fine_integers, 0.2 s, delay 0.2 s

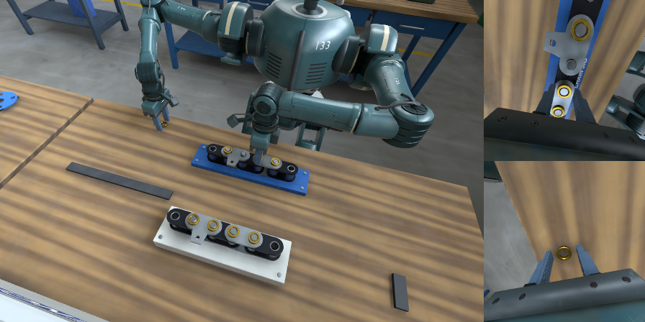R 255 -429 13, 0 1 -100, 100 -1 0, 45. L 356 -37 88, 0 0 -100, -100 -1 0, 34. Base. Camera 843 30 673, -60 -15 -78, -29 96 4
25531,-42912,1303,-22280,-22021,-35,4507,35561,-3693,8813,22341,-22012,-21,3450,0,0,0

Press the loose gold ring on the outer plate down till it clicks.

25528,-42910,1314,-22281,-22022,-38,1707,35557,-3697,9413,22447,-21982,-21,1950,-5,-5,0
